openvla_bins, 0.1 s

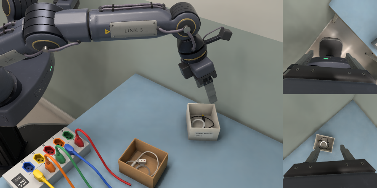R 181 -10 726, 38 71 59, 24 55 -80, 70. L -244 -231 935, 1 74 67, -4 67 -74, 110. Camera 670, -1 -74 -67

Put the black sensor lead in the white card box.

128 128 128 128 128 128 162 128 128 128 128 128 128 255
